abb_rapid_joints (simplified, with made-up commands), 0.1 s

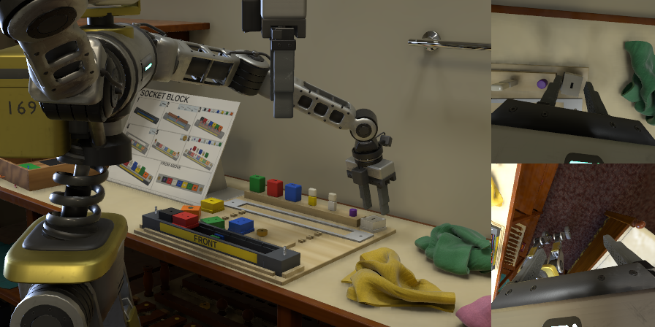R joints -3 114 32 113 -56 104 -145, 313 -345 1229, 0 0 -100, 0 -100 0, 110. L joints 76 43 -105 47 88 -54 46, 576 453 845, 20 16 -97, 61 -80 0, 44. Torso joints 473. Base. Camera 273 -1180 1361, 0 97 -24, 100 0 0
T_ROB_R: MoveAbsJ [-3.4,114.4,31.8,112.6,-55.8,103.7,-145.4], v10, fine, tool0;
T_ROB_R: g_MoveTo 110.0;
T_ROB_L: MoveAbsJ [76.0,43.3,-105.4,46.7,88.2,-54.2,45.8], v10, fine, tool0;
T_ROB_L: g_MoveTo 44.0;
Set_torso [473.1];
Set_base [0.0,0.0,0.0];

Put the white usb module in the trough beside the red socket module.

T_ROB_R: MoveAbsJ [-3.5,114.5,31.8,112.5,-55.8,103.6,-145.4], v10, fine, tool0;
T_ROB_L: MoveAbsJ [75.3,41.4,-107.8,43.4,91.2,-52.1,44.1], v150, fine, tool0;
